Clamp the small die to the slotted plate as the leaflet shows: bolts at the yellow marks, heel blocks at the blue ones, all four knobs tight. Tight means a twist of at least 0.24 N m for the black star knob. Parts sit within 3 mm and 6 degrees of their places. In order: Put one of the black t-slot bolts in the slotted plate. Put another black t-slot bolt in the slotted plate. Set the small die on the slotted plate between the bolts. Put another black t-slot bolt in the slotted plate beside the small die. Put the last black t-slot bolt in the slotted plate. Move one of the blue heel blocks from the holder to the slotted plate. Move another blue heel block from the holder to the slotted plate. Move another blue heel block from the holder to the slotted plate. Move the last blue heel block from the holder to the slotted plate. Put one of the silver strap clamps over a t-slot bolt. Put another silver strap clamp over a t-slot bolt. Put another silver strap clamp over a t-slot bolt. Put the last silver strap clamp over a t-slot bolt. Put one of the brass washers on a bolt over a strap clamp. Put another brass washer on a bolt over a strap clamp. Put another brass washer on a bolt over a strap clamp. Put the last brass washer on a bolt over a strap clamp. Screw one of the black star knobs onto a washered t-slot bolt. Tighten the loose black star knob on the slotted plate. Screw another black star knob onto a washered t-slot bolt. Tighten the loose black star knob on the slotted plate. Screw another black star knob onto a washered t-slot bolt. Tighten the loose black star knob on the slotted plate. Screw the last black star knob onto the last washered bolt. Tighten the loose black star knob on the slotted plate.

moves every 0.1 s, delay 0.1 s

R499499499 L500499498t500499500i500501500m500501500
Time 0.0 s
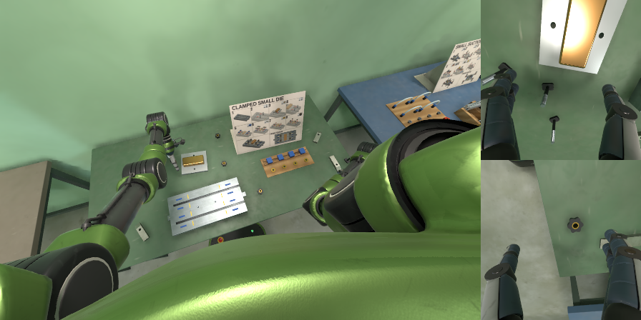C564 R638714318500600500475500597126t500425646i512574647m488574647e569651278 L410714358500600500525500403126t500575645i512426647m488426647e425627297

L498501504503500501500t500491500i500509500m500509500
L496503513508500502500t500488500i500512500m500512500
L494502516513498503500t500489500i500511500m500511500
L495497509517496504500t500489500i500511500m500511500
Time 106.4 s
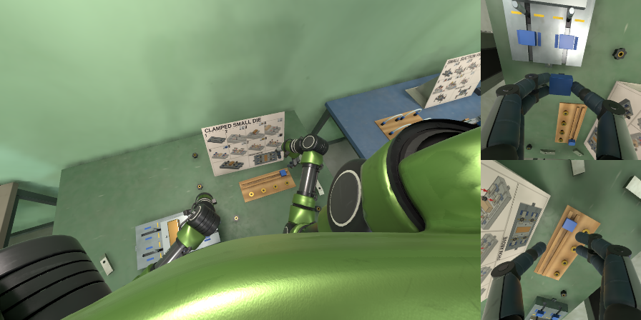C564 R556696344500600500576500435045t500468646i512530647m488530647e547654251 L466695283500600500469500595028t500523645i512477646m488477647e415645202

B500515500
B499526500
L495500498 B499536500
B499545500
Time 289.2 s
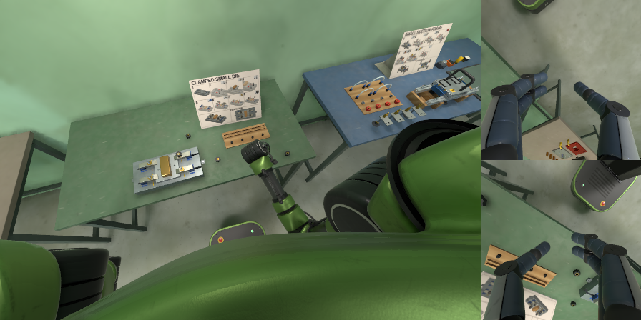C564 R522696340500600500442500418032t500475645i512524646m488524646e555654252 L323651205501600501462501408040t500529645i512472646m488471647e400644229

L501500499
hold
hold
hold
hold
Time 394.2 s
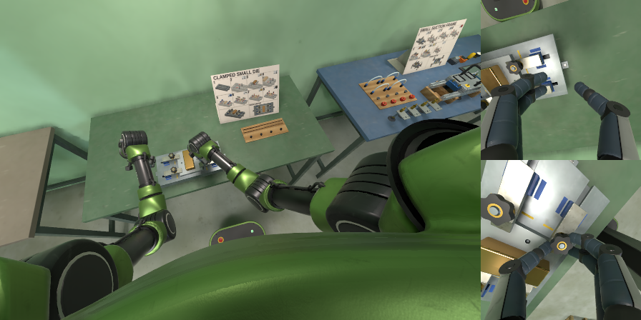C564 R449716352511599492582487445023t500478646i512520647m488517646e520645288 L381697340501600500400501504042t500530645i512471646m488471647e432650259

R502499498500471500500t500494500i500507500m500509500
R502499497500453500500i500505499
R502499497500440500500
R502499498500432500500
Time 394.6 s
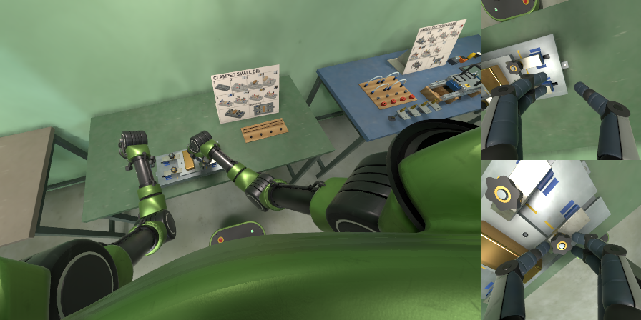C564 R449716352514599496595486472035t500473646i512526647m488524646e520645289 L381697340501600500400501504042t500530645i512471646m488471647e432650259

R502499498500429501500
R503499498499429501500
R503499498499429500500
R503498499499429500500
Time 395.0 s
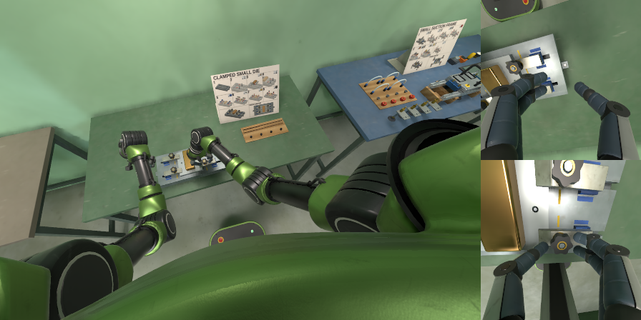C564 R450716351512599508584486552038t500472646i512527646m488527646e517642294 L381697340501600500400501504042t500530645i512471646m488471647e432650259

R503499499499428500500
R504499500499428500500
R504499500499429499500
R504498501500429499500
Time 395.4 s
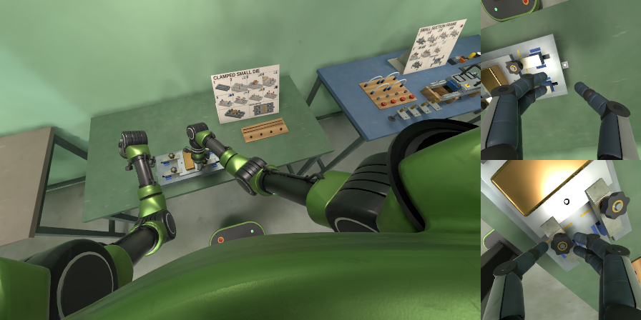C564 R450716352501599514513486598038t500472646i512527646m488527646e510636301 L381697340501600500400501504042t500530645i512471646m488471647e432650259

R503498501500429499500
R502499501500429499500
R502499501500429499500
R501499501500429499500
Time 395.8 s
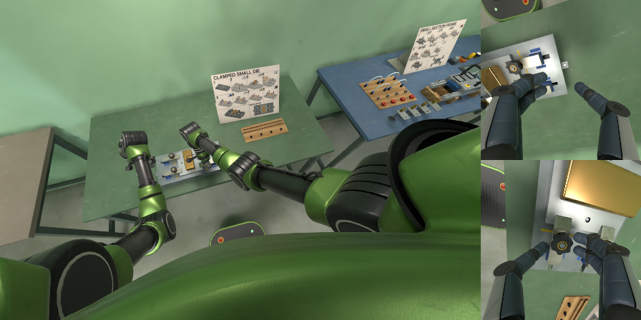C564 R451716352490599510434486573038t500472646i512527646m488527646e504631303 L381697340501600500400501504042t500530645i512471646m488471647e432650259

R501499502500428499500
R500499501500428500500
R500499501500428500500
R500499500501429500500
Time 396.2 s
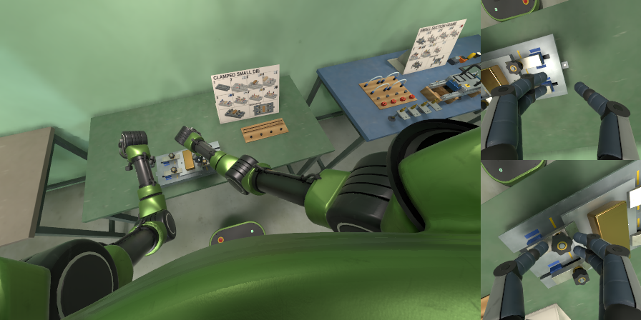C564 R450716353486599499401486496038t500472646i512527646m488527646e504633299 L381697340501600500400501504042t500530645i512471646m488471647e432650259

R499499500501429500500
R498499499501429500500
R499499499501430500500
R499499499501439501500
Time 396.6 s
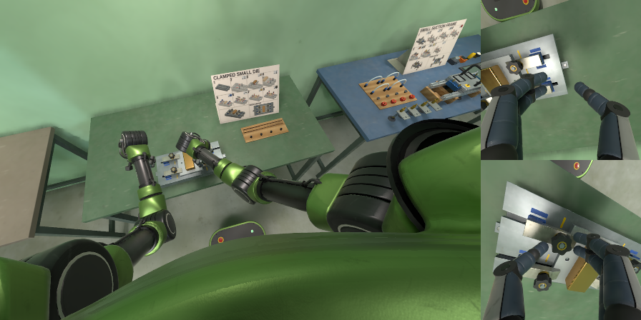C564 R449716353492599488439486422038t500472646i512527646m488527646e509639293 L381697340501600500400501504042t500530645i512471646m488471647e432650259

R500499500501452501500t500504500i500496500m500496500
R501499500501472501500t500505500m500495500
Rt500505500i500496500
R501500499500498501500t500505500i500496500m500495500
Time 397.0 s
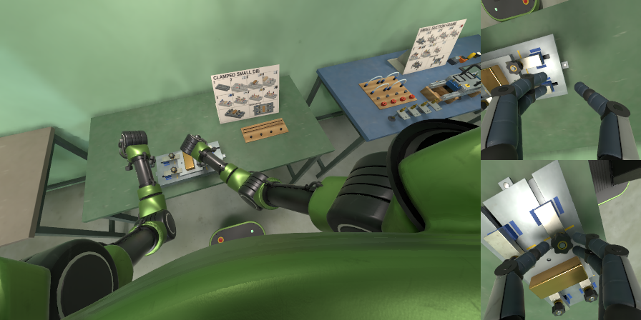C564 R449715353500599486497486401033t500474646i512525646m488524646e514643289 L381697340501600500400501504042t500530645i512471646m488471647e432650260

Rt500505500i500496500m500495500
R501500498500502500500t500505500i500496500m500495500
R501499499500502500500t500505500i500495500m500495500
R501499499500502500500t500500499i500501500m500495500
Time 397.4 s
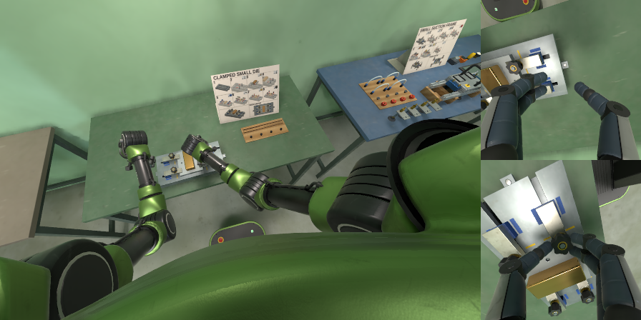C564 R449716353500599486499486401024t500480646i512522647m488519647e515643289 L381697340501600500400501504042t500530645i512471646m488471647e432650259

R502499499500504500500t500503498i500498499m500498499
R502499499500515500500t500507497i500495498m500497498
R502499499500529500500t500509497i500494498m500496498
R503499500500546500500t500507499i500495499m500497499
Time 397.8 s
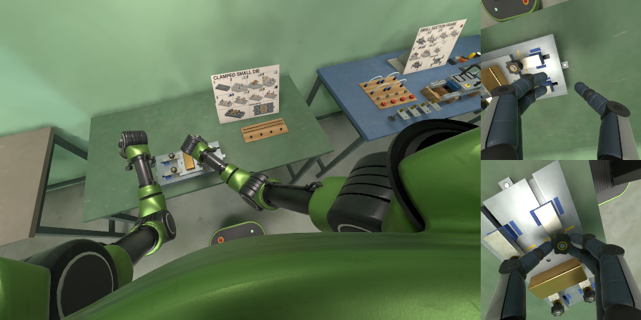C564 R449716353499599486492486401022t500480645i512521646m488518647e514643289 L381697340501600500400501504042t500530645i512471646m488471647e432650259

R504499500500560500500
R504499499500568500500m500496499
R504499499500571499500t500506498i500494498
R504499498500571499500t500507497i500493498m500495498
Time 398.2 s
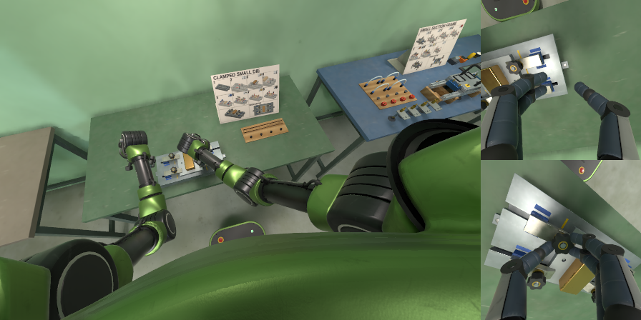C564 R450716353490599490434486427021t500481645i512522647m488518646e509639293 L381697340501600500400501504042t500530645i512471646m488471647e432650259

R503499498500571499500t500508497m500494498
R503499497500571499500
R503499497500571500500
R503499496500572500500t500507498i500492498
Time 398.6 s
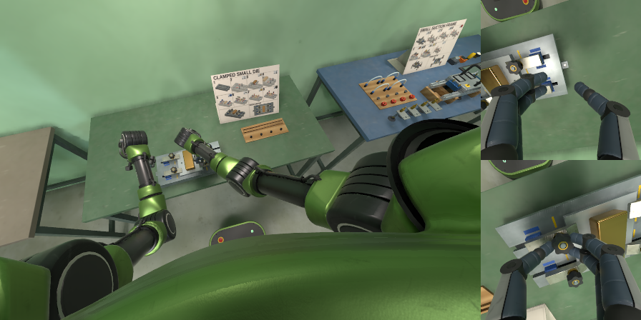C564 R450716353486599501401486504021t500482645i512521646m488518646e504633299 L381697340501600500400501504042t500530645i512471646m488471647e432650259

R502499497499572500500
R501499496499571500500
R501499497499571501500
R500499497500571501500
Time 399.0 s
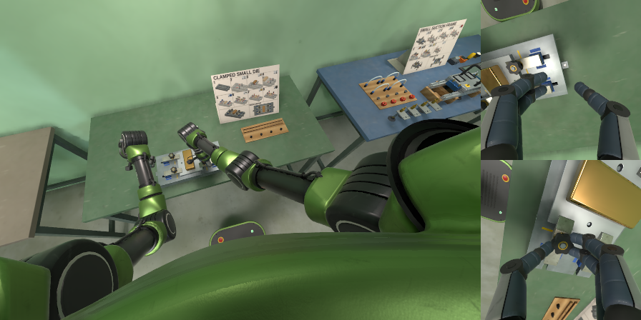C564 R451716352492599511439487578021t500481645i512521646m488517646e504630303 L381697340501600500400501504042t500530645i512471646m488471647e432650259

R500499498500572501500
R499499498500572501500
R498499499500572501500
R498499499501572501500
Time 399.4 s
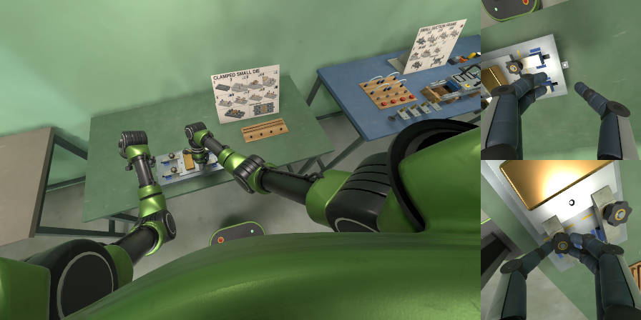C564 R450716351504599513521486597021t500481645i512521646m488517646e510635301 L381697340501600500400501504042t500530645i512471646m488471647e432650259

R498499500501572501500
R499499500501572501500
R499499501501572501500
R499499502502572501500
